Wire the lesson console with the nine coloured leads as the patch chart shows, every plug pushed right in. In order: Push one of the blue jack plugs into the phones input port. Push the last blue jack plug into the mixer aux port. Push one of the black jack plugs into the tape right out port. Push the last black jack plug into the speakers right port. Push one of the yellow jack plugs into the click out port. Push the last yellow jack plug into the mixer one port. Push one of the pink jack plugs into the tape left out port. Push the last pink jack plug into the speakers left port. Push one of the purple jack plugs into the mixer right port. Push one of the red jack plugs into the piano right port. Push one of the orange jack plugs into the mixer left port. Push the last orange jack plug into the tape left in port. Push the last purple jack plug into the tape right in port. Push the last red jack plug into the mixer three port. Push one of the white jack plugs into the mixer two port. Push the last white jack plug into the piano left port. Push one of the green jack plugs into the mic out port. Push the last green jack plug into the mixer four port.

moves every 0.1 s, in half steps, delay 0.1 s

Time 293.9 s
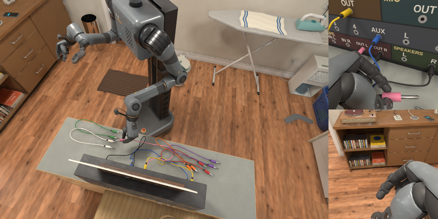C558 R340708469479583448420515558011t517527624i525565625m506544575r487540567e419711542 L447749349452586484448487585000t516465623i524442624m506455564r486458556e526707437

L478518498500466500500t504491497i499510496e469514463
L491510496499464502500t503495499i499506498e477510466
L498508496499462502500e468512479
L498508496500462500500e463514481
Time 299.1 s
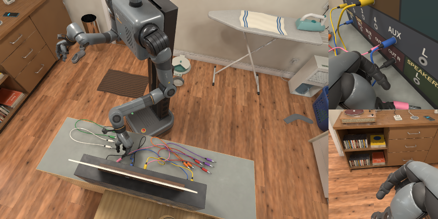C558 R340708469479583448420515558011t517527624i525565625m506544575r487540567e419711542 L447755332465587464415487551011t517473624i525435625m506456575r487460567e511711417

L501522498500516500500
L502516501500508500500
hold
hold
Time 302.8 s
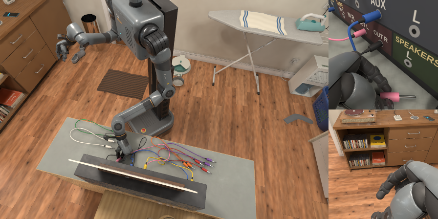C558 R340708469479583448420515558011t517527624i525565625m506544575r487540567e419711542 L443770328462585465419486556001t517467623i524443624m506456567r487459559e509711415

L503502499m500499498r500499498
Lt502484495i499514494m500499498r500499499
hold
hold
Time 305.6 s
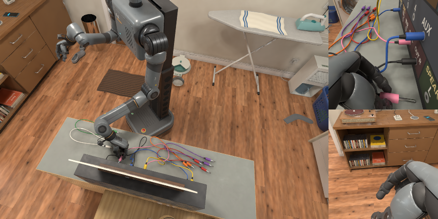C558 R340708469479583448420515558011t517527624i525565625m506544575r487540567e419711542 L445763329494585447402486489002t514467624i524442625m506455564r486458557e484712413

L494500491492482502500
L497500493494488501500
hold
hold
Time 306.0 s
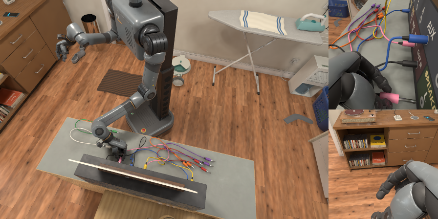C558 R340708469479583448420515558011t517527624i525565625m506544575r487540567e419711542 L444763327499582443403485479002t514466624i524442625m506455564r486458557e480712412

hold
L500498500
L498498496
L497498491
L497500486
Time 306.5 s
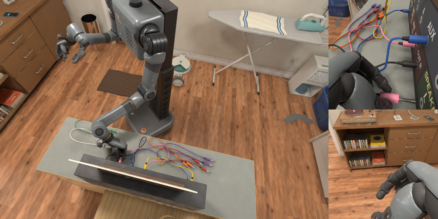C558 R340708469479583448420515558011t517527624i525565625m506544575r487540567e419711542 L444763326499582443403484479002t514466624i524442625m506455564r486458557e480711411

L498500489
L500500493
hold
hold
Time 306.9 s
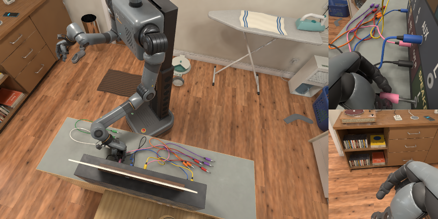C558 R340708469479583448420515558011t517527624i525565625m506544575r487540567e419711542 L444763324499582443403484479002t514466624i524442625m506455564r486458557e479711409

hold
L498500496
L497502491
L497502486
L498502489
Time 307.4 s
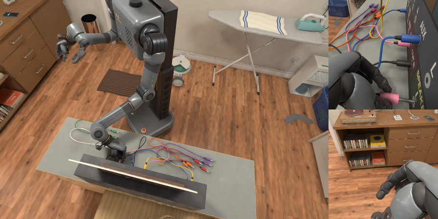C558 R340708469479583448420515558011t517527624i525565625m506544575r487540567e419711542 L444763323499582443403484479002t514466624i524442625m506455564r486458557e478710408

L499500494
L499498497
Lt504490498i499510497
Lt504489497i499511496
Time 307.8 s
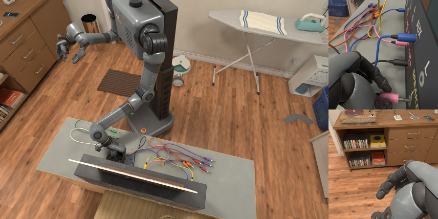C558 R340708469479583448420515558011t517527624i525565625m506544575r487540567e419711542 L443763322499582443403484479001t514466624i524442625m506455564r486458557e478710408

Lt505486496i499515494
L499500497t505480493i498521491
Lt506477491i498523489m500500499
L498500496i498523489
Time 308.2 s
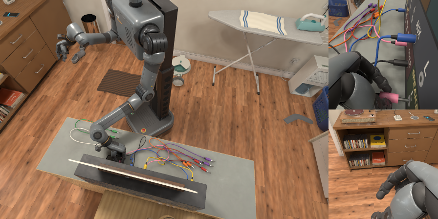C558 R340708469479583448420515558011t517527624i525565625m506544575r487540567e419711542 L443763322499582443403484479000t514465623i524442625m506455564r486458557e478710407

L497500493
L495500492t507479492
L497498491
L495498490
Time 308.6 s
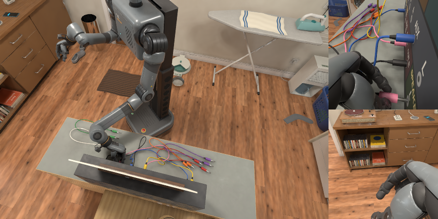C558 R340708469479583448420515558011t517527624i525565625m506544575r487540567e419711542 L443763321499582443403485479000t514464623i524442625m506455564r486458557e477710407

L495498490
hold
hold
hold
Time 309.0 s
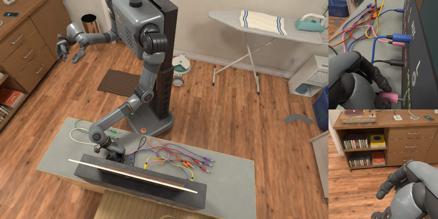C558 R340708469479583448420515558011t517527624i525565625m506544575r487540567e419711542 L443762320499582443403485479000t514464623i524442625m506455564r486458557e476709406

L498500499t507482494i498520491r500499499
L499500502t505487496i499515494
Lt502496499i500505498r500501500
Lt499500500i500499500r500501501
Lt500501500i500499500
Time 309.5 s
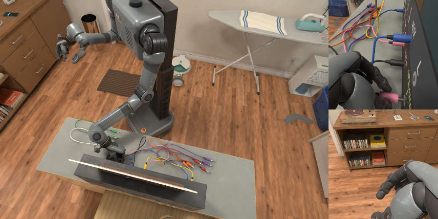C558 R340708469479583448420515558011t517527624i525565625m506544575r487540567e419711542 L443762320499582443403484479001t513465623i525441625m506455564r487458557e477709406

Lt500502500i500499500
Lt500502500i500499500
Lt500503500i500498500
Li500498499
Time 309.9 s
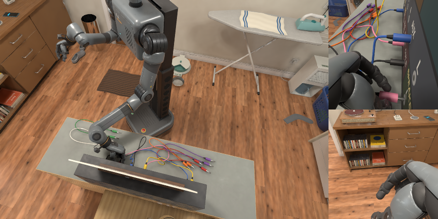C558 R340708469479583448420515558011t517527624i525565625m506544575r487540567e419711542 L443762320499582443403484479004t513467623i525438626m506455564r487458557e477709406

hold
L502500501
Lt502500500m500501505r500501504
L503502507501500503500t503500500i500501500m500500506r500501505e512502503
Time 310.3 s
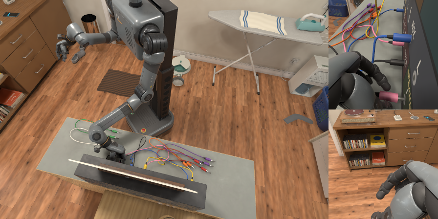C558 R340708469479583448420515558011t517527624i525565625m506544575r487540567e419711542 L443763320499582443403484479007t514469623i525437625m506455565r487458558e477709406

L505502515501502506500m500500506r500501505
L507502519502504508500m500500506r500501505
L506502520502506511500t501500500m500501505r500501504
L506502516502504508500
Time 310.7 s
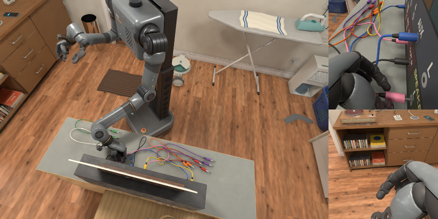C558 R340708469479583448420515558011t517527624i525565625m506544575r487540567e419711542 L444763324493583444404479482006t516469623i525438625m506456573r487460565e481711410

L504504512501502506500r500500502
Lm500500501
L499502502501500503500
hold
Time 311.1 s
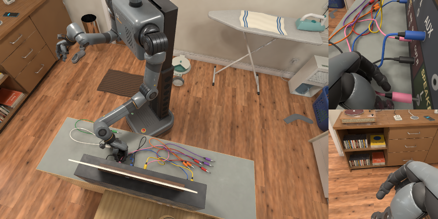C558 R340708469479583448420515558011t517527624i525565625m506544575r487540567e419711542 L444764325490583445405476482006t517469623i525438625m506456575r487460567e483712412

Lt500495500i499504500
hold
Li499505500
Lt500496500i499505500
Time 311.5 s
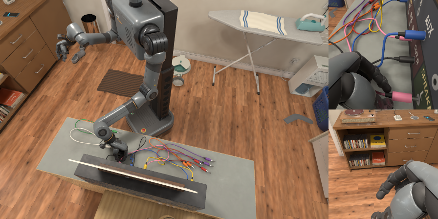C558 R340708469479583448420515558011t517527624i525565625m506544575r487540567e419711542 L444764325489583445405476482000t517465624i525442625m506456575r487460567e483712412

Lt500496500i499505500
Lt500496500i500500499
Lt501498499i500504498
Lt501495498i499508497m500500499r500500499
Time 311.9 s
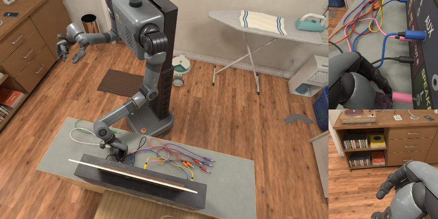C558 R340708469479583448420515558011t517527624i525565625m506544575r487540567e419711542 L444764325489583445405476482000t517462624i524443625m506456575r487460567e483712412

Lt501492497i499512496m500500497r500500497
Lt501490497i499512496
Lm500500497r500500497
L500500500m500500497r500500497
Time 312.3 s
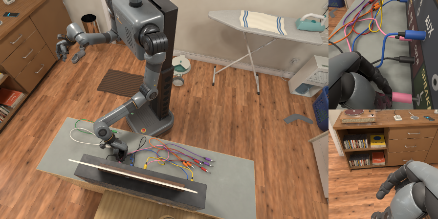C558 R340708469479583448420515558011t517527624i525565625m506544575r487540567e419711542 L444764325489583445405476482000t516462623i524445625m506456572r487460564e483712412

Lm500500497r500500497
Lm500500497r500500497
hold
L498500499t503485494i499516493m500500497r500499497
L498500496t503482493i498519491m500500497
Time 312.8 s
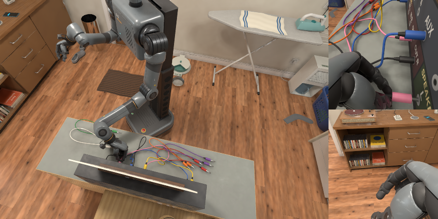C558 R340708469479583448420515558011t517527624i525565625m506544575r487540567e419711542 L444764325489583445405476482000t516462623i524445625m506456567r487459559e483712412

L495498492t503482493m500500497r500499498
L493498488i498520491m500499498r500499499
L492498483m500499498r500499499
L491500480r500499499
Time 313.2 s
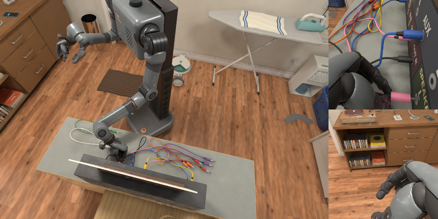C558 R340708470479583448420515558011t517527624i525565625m506544575r487540567e419711542 L444764324490583445405476482000t514460622i524445625m506455564r487458557e482712411

L490500479
L491500477
L491500477
L491500480
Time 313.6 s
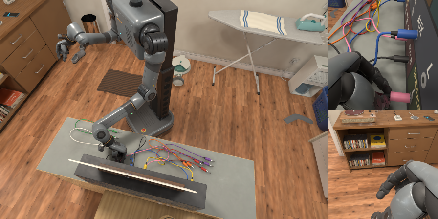C558 R340708470479583448420515558011t517527624i525565625m506544575r487540567e419711542 L443764322490583445405476481000t514460622i524445625m506455563r486457557e481711409

L492500483
hold
hold
L495500490
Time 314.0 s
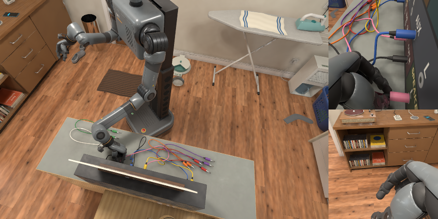C558 R340708470479583448420515558011t517527624i525565625m506544575r487540567e419711542 L443764321490583445405476481000t514459622i524444625m506455563r486457557e480711408

L496500495
L495502497t505491497i499513494m500500503r500501502
Lt503504500i500500498m500500506r500502506
L495500497t503512501i501491500m500501510r500501506
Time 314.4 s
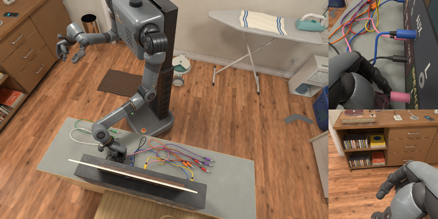C558 R340708469479583448420515558011t517527624i525565625m506544575r487540567e419711542 L443764322490583445405476481000t515460622i524443625m506455566r487459559e480711409

Lt502514501i501490500r500501506
Lt502513501i501491500m500500505r500501505
Lt500505500i500496500
Lt500501500i500499500m500500501r500500502
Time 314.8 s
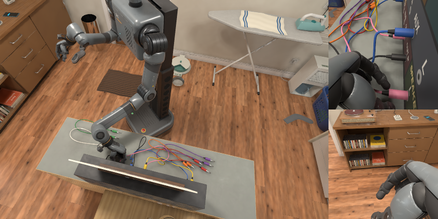C558 R340708469479583448420515558011t517527624i525565625m506544575r487540567e419711542 L442764321489583445405476482013t517474623i525433625m506456574r487460566e480711409

L502500501t500499500i500501500
Lt500499500
hold
L499500502
L501498503
L502494508
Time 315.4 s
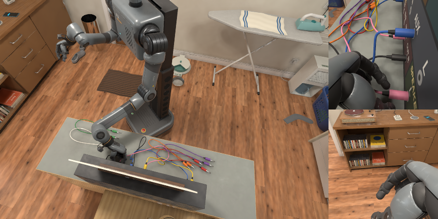C558 R340708469479583448420515558011t517527624i525565625m506544575r487540567e419711542 L442764321489583445405476482012t517473623i525434625m506456575r487460567e480711409

L505486515
L506474528
L505464537500502500500
L502462542500508500500
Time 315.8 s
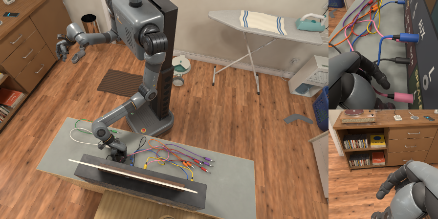C558 R340708469479583448420515558011t517527624i525565625m506544575r487540567e419711542 L443760325489583445405476482012t517473623i525434625m506456575r487460567e482712412

L496464543498516499500e530508527
L487472539499524497500
L478476534498532496500
L472480532497536498500
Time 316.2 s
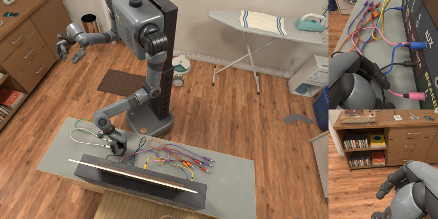C558 R340708469479583448420515558011t517527624i525565625m506544575r487540567e419711542 L442753333484582446403476493012t517473623i525434625m506456575r487460567e488714418

L471480534498538499500
L473480535499538497500
L473480535498538499500
L472482532498538499500e540498504
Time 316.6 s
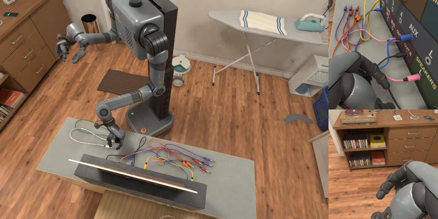C558 R340708469479583448420515558011t517527624i525565625m506544575r487540567e419711542 L435748342469582452405478524012t517473623i525434625m506456575r487460567e497714423

L471480531497540498500e545496489
L472480532497538498500e543494485
L472482532498538499500
L472482532499538497500
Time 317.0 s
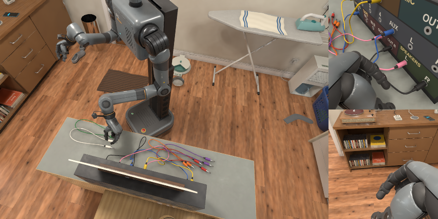C558 R340708469479583448420515558011t517527624i525565625m506544575r487540567e419711542 L428743349457582461416480550012t517473623i525434625m506456575r487460567e506713421

L469480533499538497500
L472480532498538499500
L473480530498538499500
L471480531498540499500e526490481
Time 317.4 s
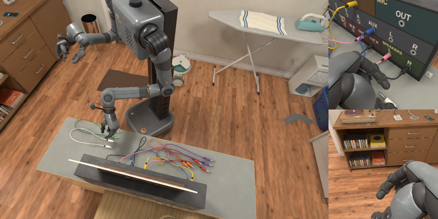C558 R340708469479583448420515558011t517527624i525565625m506544575r487540567e419711542 L422739356449582473433482572012t517473623i525434625m506456575r487460567e511712420

L471480531498540499500e524490477
L471480531498538499500e520490480
L471480531498538499500e516490479
L471480531498536499500e514490478
